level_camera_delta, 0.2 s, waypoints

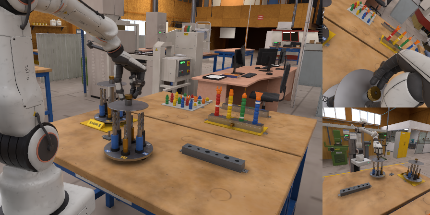R -136 259 1082, -1 100 -2, 67 2 74, 39, tips 21 37 177, 33 97 178, 9 97 178, -14 57 92, -30 55 84. Base. Camera 539, 1 28 96, 100 -3 0

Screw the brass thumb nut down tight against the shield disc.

R501499499501455501501t500500500i501500500m500500500r500500502l501500499 B500500500
